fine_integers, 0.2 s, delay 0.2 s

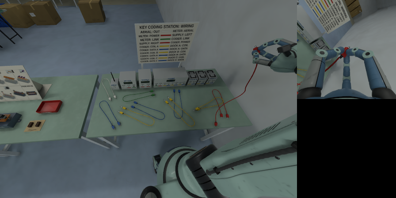R 347 -351 530, 97 -4 -24, 9 -87 49, 9, tips 0 -15 145, 6 4 141, -14 9 146. Base. Head -11 56. Camera 39 196 767, 54 -11 -83, -19 -98 0
34730,-35115,53005,21653,5418,16800,920,0,-1482,14512,566,373,14136,-1377,855,14575,0,0,0,-1961,9828

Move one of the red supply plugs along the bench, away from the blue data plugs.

35432,-25537,46919,22586,8865,17100,0,0,-279,13856,-27,-19,13662,-69,-525,13618,0,-2,0,-1959,9828
